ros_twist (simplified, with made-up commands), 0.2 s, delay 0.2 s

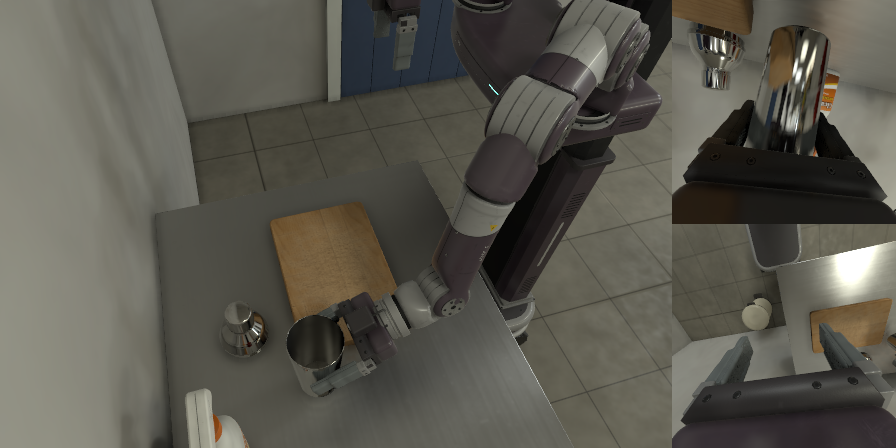R 350 12 321, 0 0 -100, 0 100 0, 94. L 615 450 107, 94 10 -31, -10 99 -1, 80. Camera 665 755 823, -17 -59 -79, -96 27 0

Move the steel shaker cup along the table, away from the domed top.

right_twist: {linear: {x: 0.002, y: 0.002, z: 0.000}, angular: {x: 0.00, y: 0.00, z: 0.00}}
right_gripper: {position: 0.094}
left_twist: {linear: {x: -0.220, y: 0.003, z: 0.001}, angular: {x: 0.00, y: 0.02, z: 0.23}}
left_gripper: {position: 0.070}
